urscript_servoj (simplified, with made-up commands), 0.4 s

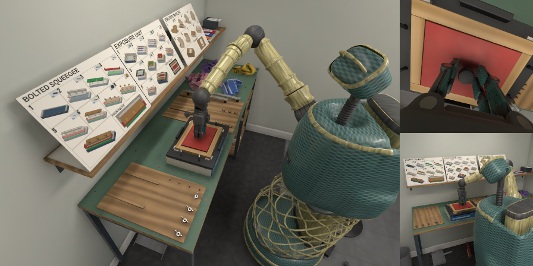R joints 136 35 47 114 -59 -66 73, 655 -133 132, 0 1 -100, -26 -97 -1, 40. Torso joints 493. Camera 602 747 937, 4 -74 -68, -100 -8 2
servoj([2.3706, 0.6134, 0.8184, 1.9944, -1.0324, -1.1531, 1.2758])
rq_move(163)
set_torso([0.493])

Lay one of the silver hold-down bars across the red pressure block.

servoj([2.4297, 0.6517, 0.8309, 1.9807, -0.9877, -1.2251, 1.2312])
